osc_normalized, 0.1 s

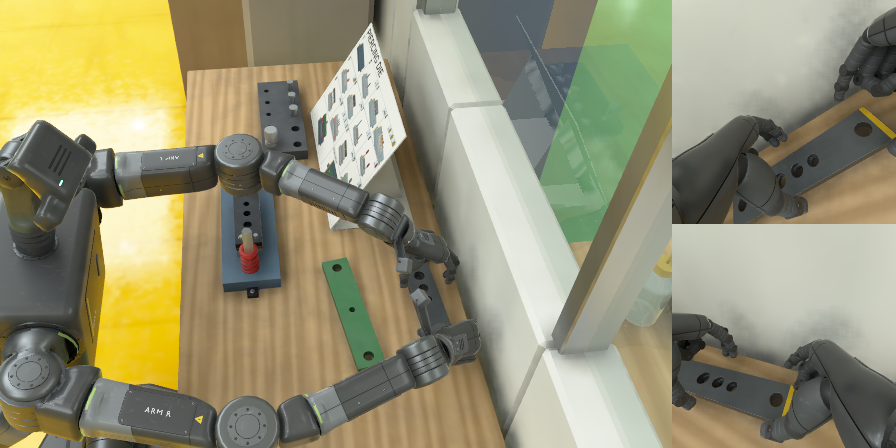R 749 -76 41, -6 66 -75, 100 8 0, 53, tips 15 0 125, 15 93 126, 6 44 74, -10 40 66, -21 39 60. L 738 44 42, 0 0 -100, -100 -7 0, 78, tips 15 0 124, 24 -93 125, 7 -94 126, -10 -40 66, -22 -39 60. Base. Camera 426 -789 1163, 10 67 -74, 99 -13 1

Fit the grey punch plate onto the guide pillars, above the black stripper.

[0.000, 0.000, 0.000, 0.000, 0.000, 0.000, -0.11, 0.000, 0.000, 0.000, 0.000, 0.000, 0.000, 0.000, 0.000, 0.000, 0.000, 0.000, 0.000, 0.000, 0.000, 0.000, 0.000, 0.000, 0.000, 0.000, 0.000, 0.000, -0.63, 0.000, 0.000, 0.000, 0.000, 0.000, 0.000, 0.000, 0.000, 0.000, 0.000, 0.000, 0.000, 0.000, 0.000, 0.000, 0.000, 0.000, 0.000]
